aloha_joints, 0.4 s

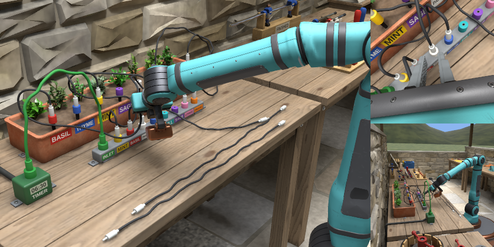R joints -25 -7 120 -51 47 -98, 651 141 914, 65 -32 -69, -46 -89 -2, 22. Camera -297 969 1527, 61 -65 -46, -72 -69 1
[-0.443, -0.122, 2.088, -0.887, 0.826, -1.704, 0.20]

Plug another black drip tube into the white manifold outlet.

[-0.541, -0.209, 2.057, -0.832, 0.970, -1.426, 0.20]
